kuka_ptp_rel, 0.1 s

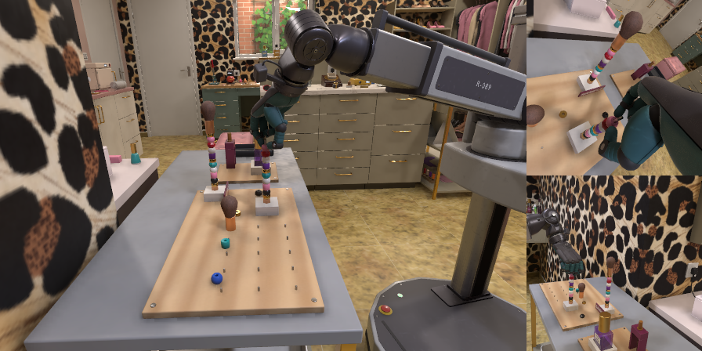R joints -8 103 108 -32 -94 74, 668 -2 142, 0 8 -100, 34 -94 -7, 2, tips 18 31 104, 18 63 105, 7 33 78, -9 30 70, -18 31 62. Torso joints 525. Base. Camera 808 599 316, -20 -91 -35, -98 22 -2

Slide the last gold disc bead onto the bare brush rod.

GRIP(9.2)
SET_thumb({thumb_x 0.0, thumb_y 0.2, thumb_z -1.0})
SET_ring({ring_x 0.0, ring_y 1.0, ring_z 1.0})
SET_little({little_x -0.1, little_y 1.0, little_z 4.1})
